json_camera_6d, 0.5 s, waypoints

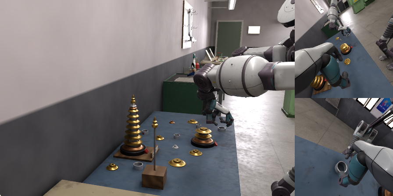R 502 186 1845, 3 98 20, 88 7 -47, 35, tips 23 20 140, 23 97 142, 9 54 93. L 275 105 1240, 0 97 24, -17 24 -96, 30, tips 24 -23 134, 24 -93 136, 9 -55 93. Base. Camera 603, 1 -98 -21
{"right": {"position": [0.502, 0.186, 1.845], "rotation": [0.471, -0.191, 0.861, 0.882, 0.071, -0.467], "gripper": 0.035, "thumb": [0.023, 0.020, 0.140], "index": [0.023, 0.097, 0.142], "middle": [0.009, 0.054, 0.093]}, "left": {"position": [0.275, 0.105, 1.240], "rotation": [0.986, 0.041, -0.163, -0.168, 0.236, -0.957], "gripper": 0.030, "thumb": [0.024, -0.023, 0.134], "index": [0.024, -0.093, 0.136], "middle": [0.009, -0.055, 0.093]}, "base": [0.000, 0.000, 0.000]}

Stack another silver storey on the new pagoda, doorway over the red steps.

{"right": {"position": [0.502, 0.186, 1.846], "rotation": [0.902, -0.079, 0.425, 0.433, 0.160, -0.887], "gripper": 0.035, "thumb": [0.023, 0.020, 0.140], "index": [0.023, 0.097, 0.142], "middle": [0.009, 0.054, 0.093]}, "left": {"position": [0.275, 0.105, 1.240], "rotation": [0.986, 0.041, -0.163, -0.168, 0.235, -0.957], "gripper": 0.030, "thumb": [0.024, -0.023, 0.135], "index": [0.024, -0.094, 0.136], "middle": [0.009, -0.055, 0.093]}, "base": [0.000, 0.000, 0.000]}
